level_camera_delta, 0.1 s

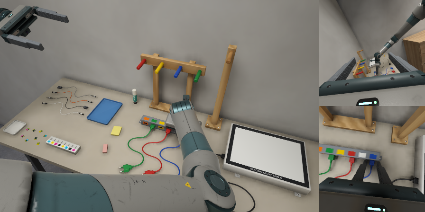R 110 747 623, 13 92 36, 93 1 -36, 39. L -345 308 692, 93 7 -35, -36 26 -90, 128. Camera 1571, 0 67 74, 100 0 0

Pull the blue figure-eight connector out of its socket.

R500500500500500500461 L500500500
